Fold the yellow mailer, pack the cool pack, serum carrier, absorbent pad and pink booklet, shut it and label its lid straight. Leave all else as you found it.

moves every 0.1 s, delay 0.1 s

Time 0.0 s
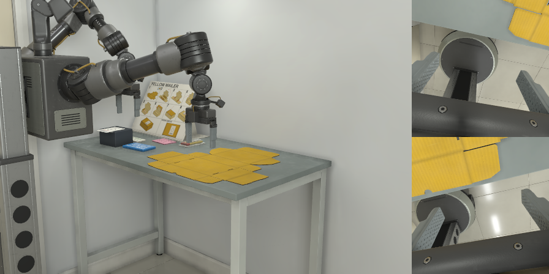C512 R496594671500600500571500429110e492509613 L421578739500600500571500429110e375472766

hold
R500498500 L500498500
R500493500e500494500 L500494500e500494500
R500487500e500487500 L500487500e500487500
R499481500e500480500 L499481500e500480500
R499476500e500477500 L499476500e499477500
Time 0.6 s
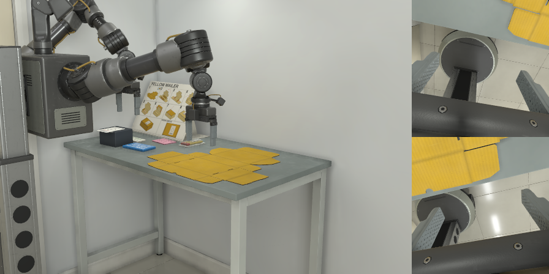C512 R496591671500600500571500429110e492507613 L421575739500600500571500429110e375469766

R500471501e499475500 L500472500e498475500
R500474501e500476500 L500474500e498476500
R500477500e500478500 L500477500e499478500
R500479499e500479500 L500478500e500478500
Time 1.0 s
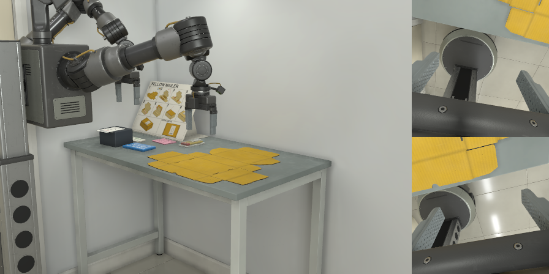C512 R496581672500600500571500429110e492497613 L421565739500600500571500429110e374460766

R500478500e500478500 L500477500e500478500
R499478500e500478500 L499477500e500477500
R499477500e500477500 L499478500e500477500
R500477500e500477500 L500478500e500477500
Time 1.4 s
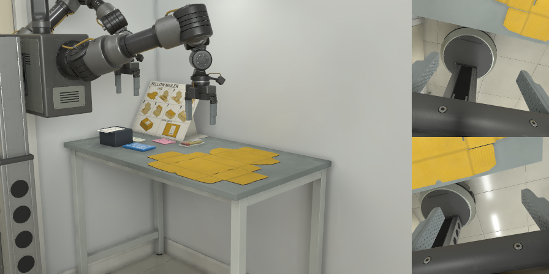C512 R496572671500600500571500429110e492489613 L421556739500600500571500429110e374451766

R500478500e500478500 L500478500e501478500
R500478500e500478500 L500478500e500478500
R500479500e500478500 L500479500e500478500
R500478500e500478500 L500479500e500478500
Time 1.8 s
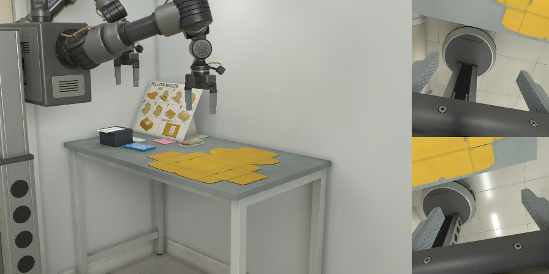C512 R496563671500600500571500429110e492480613 L421547739500600500571500429110e374441766

R499478500e500478500 L499478500e500478500
R499479500e500479500 L500479500e501479501
R500484500e501481501 L500484500e503481501
R500490500e501487501 L500490500e503487501
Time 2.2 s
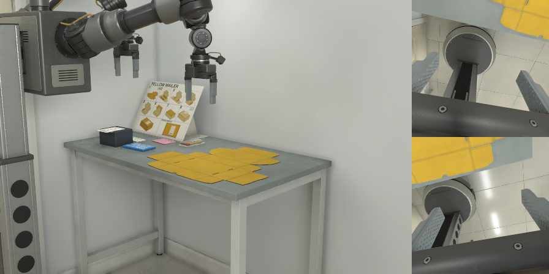C512 R496554671500600500571500429110e492471613 L421538739500600500571500429110e374433766

hold
hold
hold
hold
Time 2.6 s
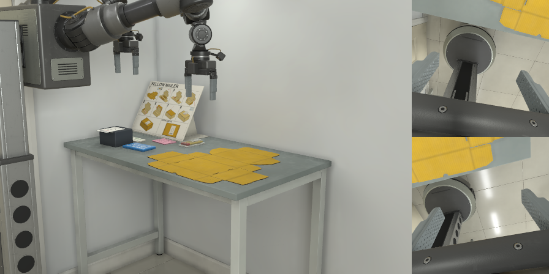C512 R496552671500600500571500429110e492467613 L421536739500600500571500429110e375430766

hold
hold
B500500497
B500500491
B500500483
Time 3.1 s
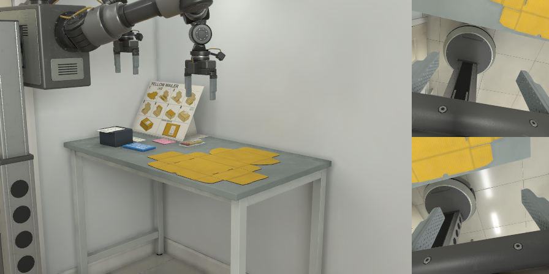C512 R496552671500600500570500429110e492467613 L421536738500600500570500429110e375430766

B500500475
B500500467
R500500498 B500500460
B500500453
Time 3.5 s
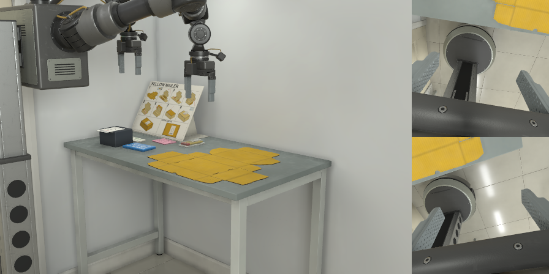C512 R495552659500600500565500424110e488467604 L426536733500600500565500424110e381430764

L500500499 B500500447
B500500441
R499499499 B500500436
B500500429
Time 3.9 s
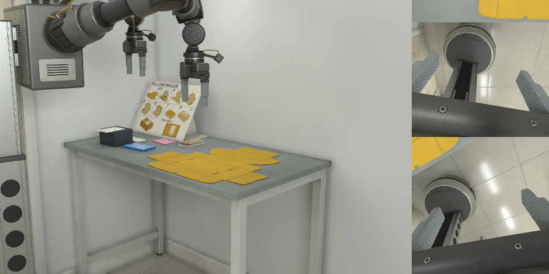C512 R491552636500600500552500415110e475468584 L434536720500600500552500415110e394430758

L500499499 B500500425
B500500421
B500500419
B500500416
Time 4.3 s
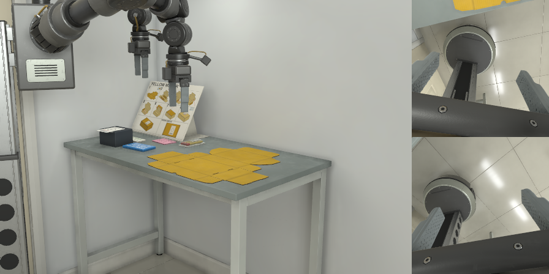C512 R479552606500600500532500405110e453468558 L442536699500600500532500405110e410430747

B500500413
B500500412
R499500499 B500500412
B500500413
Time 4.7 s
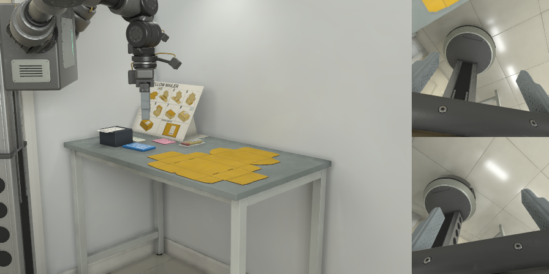C512 R457552576500600500508500400110e421468536 L445536675500600500508500400110e426430729

B500500413
R500499501 B500500415
B500500416
B500500419
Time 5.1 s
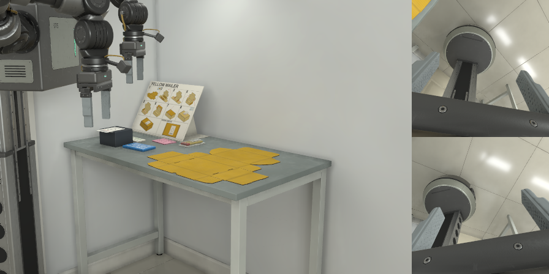C512 R429552552500600500483500401110e384468522 L441536652500600500483500401110e436430708

B500500423
B500500428
B500500432
B500500438
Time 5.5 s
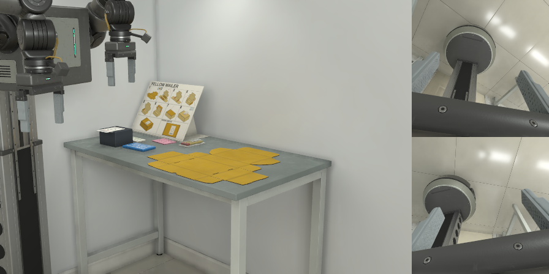C512 R400552537500600500462500408110e348468518 L434536631500600500462500408110e442430687

B500500444
R501499501 L501500501 B500500450
L501500501 B500500457
B500500464
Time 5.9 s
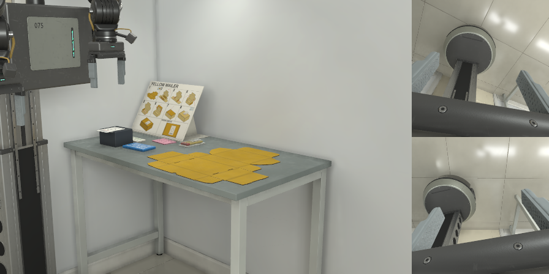C512 R378552530500600500448500415110e322468520 L426536619500600500448500415110e442430672

R501500501 B500500472
B500500479
R502500501 L501500501 B500500487
L501500502
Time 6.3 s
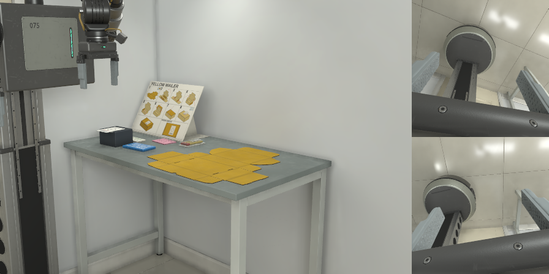C512 R366552529500600500441500419110e309468523 L421536613500600500441500419110e442430664

B507500499
L501500501 B518500500
B532500500
B544500501
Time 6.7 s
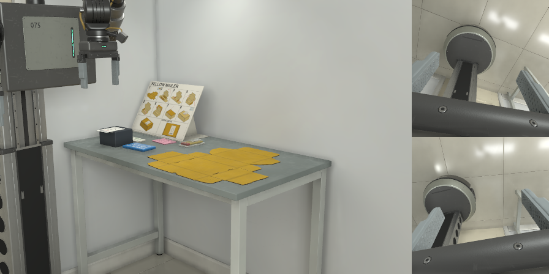C512 R369551527500600500441500419110e310467522 L424535611500600500441500419110e444430661

B554500501
B561500501
B565500501
B566500501
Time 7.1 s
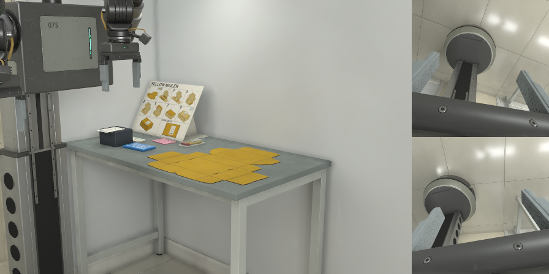C512 R389552512500600500441500419110e327468509 L444536597500600500441500419110e461430649

B564500501
B559500501
B551500501
B541500500
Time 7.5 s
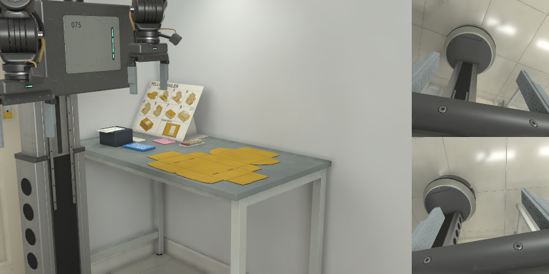C512 R410552497500600500441500419110e349467493 L465536581500600500441500419110e482430633

B528500500
B515500500
B504500502
B500500507
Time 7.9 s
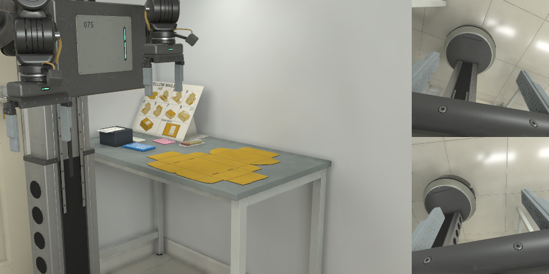C512 R419552491499600500441500419110e360467486 L474536575500600500441500419110e493430626

B499500516
B500500525
R504500499 B500500533
R504500500 B500500540
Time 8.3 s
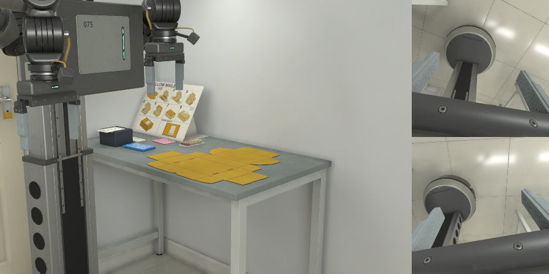C512 R425552492500600500445500416110e366468484 L475536580500600500445500416110e493430630

B500500547
L499499502 B500500554
L500499502 B500500560
R501500501 B500500566
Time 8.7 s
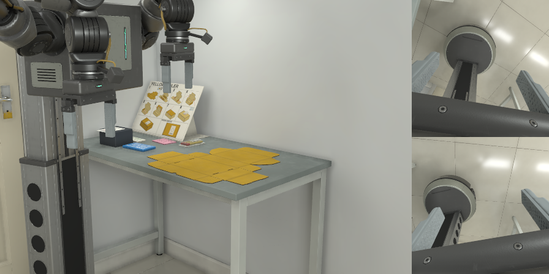C512 R446552498500600500458500409110e387467481 L483536591500600500458500409110e494430642

B500500571
B500500575
B500500579
B500500583
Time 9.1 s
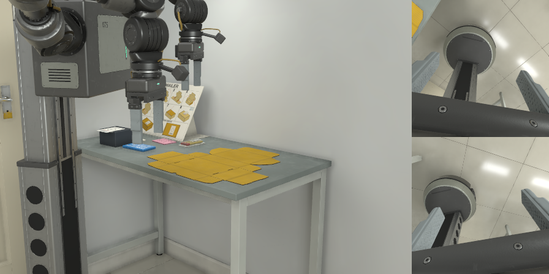C512 R474552510500600500477500403110e418467482 L492536610500600500477500403110e491430661

R500499501 B500500585
B500500587
L500500501 B500500587
B500500587
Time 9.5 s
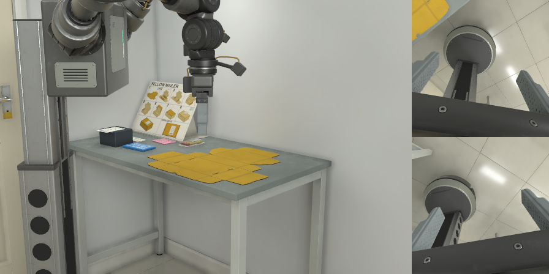C512 R503552533500600500502500400110e456467492 L496536633500600500502500400110e483430683

B500500586
B500500586
B500500582
B500500581
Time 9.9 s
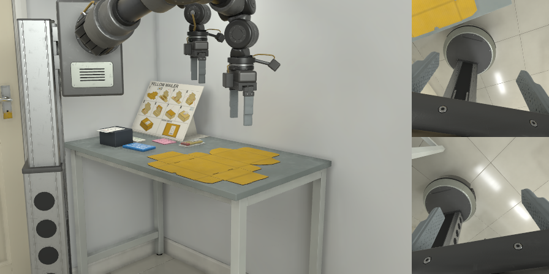C512 R526552562500600500527500404110e490467510 L494536657500600500527500404110e469430702

B500500576
B500500571
B500500566
B500500561
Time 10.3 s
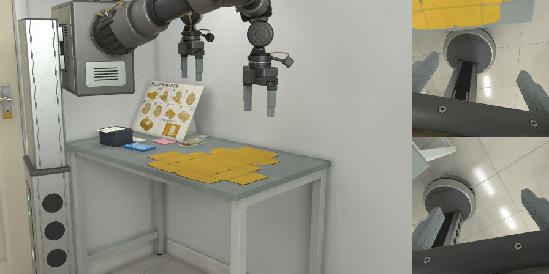C512 R540552591500600500547500412110e516467534 L487536677500600500547500412110e453430716

R499500499 B500500554
B500500548
L500500499 B500500541
B500500533
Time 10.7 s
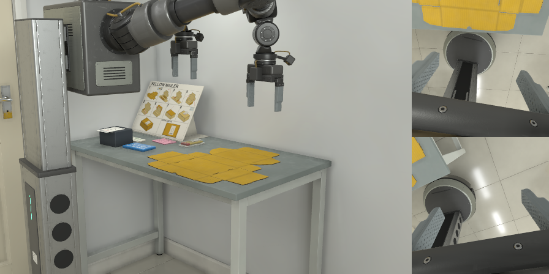C512 R545552613500600500560500420110e532467554 L480536690500600500560500420110e440430724

B500500525
R500499499 B500500517
R499499498 L500500498 B500500509
hold
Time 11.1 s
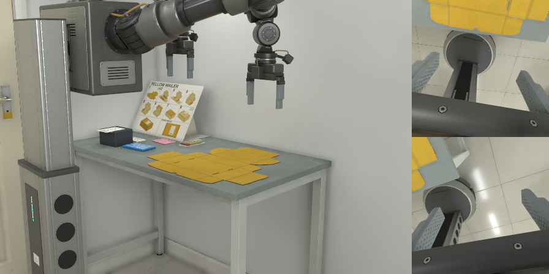C512 R546552623500600500565500424110e538467564 L477536696500600500565500424110e433430727

hold
L500499500
R500500500
hold
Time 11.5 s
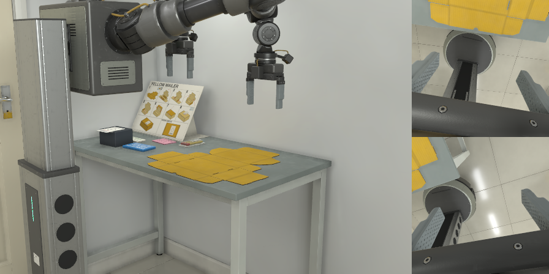C512 R546552622500600500565500424110e538467565 L477536695500600500565500424110e433430727

hold
R500500500
hold
hold
hold
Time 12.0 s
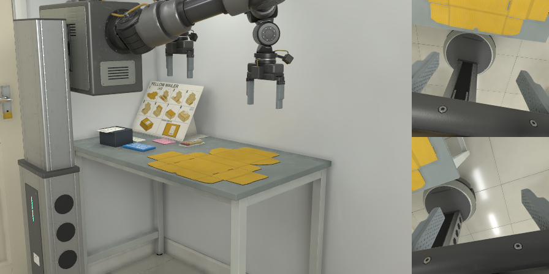C512 R546552622500600500565500424110e538468565 L477536695500600500565500424110e433430727

R496507511500499500500 L498512502500480500497
R491515522500498500500 L497525504500459500495
R488523532500498500500 L496533506500448501500
R487526539500497500500 L497533507500447501497e517526512
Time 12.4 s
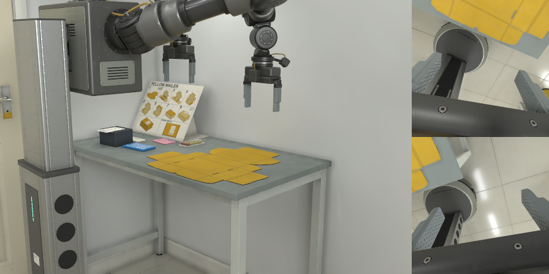C512 R544556627500600500566500425110e540468569 L476542696500600500587500451105e435433729

R485528541500497500500 L497533506501447501500e516526510
R484528541500497500500 L496532505501447500500e515527511
R484528540501497500500e512518547 L496531504501447500500e514529513
R484528541501497500500e510522546 L496531505500447500495e513529513
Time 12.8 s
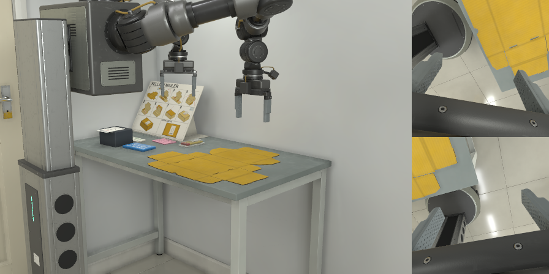C512 R538567644500600499569499428110e545470588 L475555698498600500598502522102e442444734

R484528541501497500500 L497532505500447500500
R485528541501497500500 L497532505500447500497
R485528541500496500500 L496532505500447500500
R484528541500497500500 L496532505499447500500
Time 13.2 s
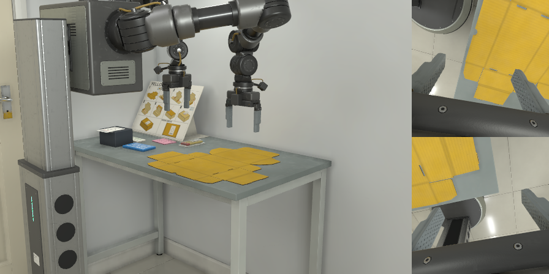C512 R531579660500600500572500431110e548478607 L473568700498600499557502582094e447457739

R484528541501497500500 L496532505499448500500e505532514
R484529540501497500500 L496532504499447500495e505532510
R485528540501497500500 L497531504500447500500
R485528540500497499500e488529542 L497531504499447500500
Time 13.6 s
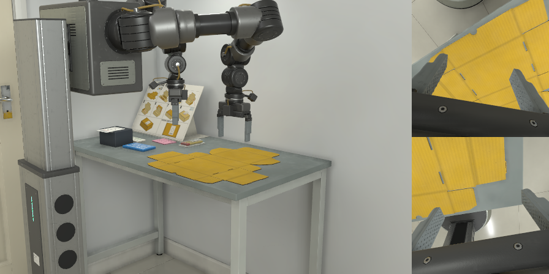C512 R525590676499600500575500434110e545487626 L472581702500600497488503599089e449470745

R485528540500496499500e485531540 L497532505499447500500
R484528540500496500500e483529538 L497532505500448500495
R484527541501497500500e480524538 L497532505500448499500
R484528540501497500500e477523538 L497532505500447499497
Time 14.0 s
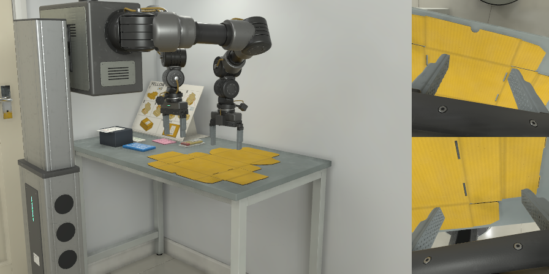C512 R518602693500600499578500438110e539499643 L471594704502600497424503565084e450484750

R485528540501497500500e474522537 L497530505500447499500
R485530538500497500500e471528536 L496531505501448500500
R489533529500498499500 L497532506501447500500
R493535518 L497532506500448499495
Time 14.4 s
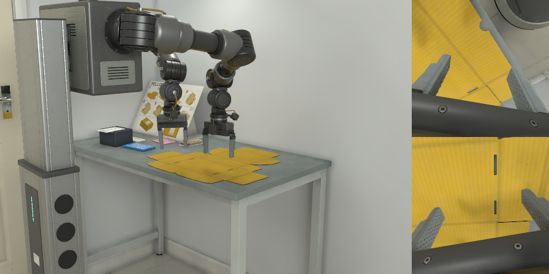C512 R512614708499600499581500441110e528509658 L469607706504600500400504498081e449499752

R498531507 L496532505500447499500
R499524502 L496529504501451499500e495532498
R500515500e496517498 L498519503501467500500
R500510500e498514496
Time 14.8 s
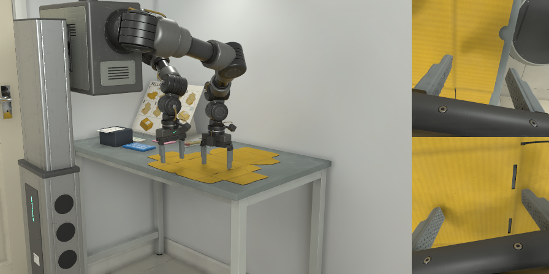C512 R510625711500600500581500441110e521519663 L468619708504600504425505434076e446514752

R501507499
R500507499
R500509499 L500500500
R500513499
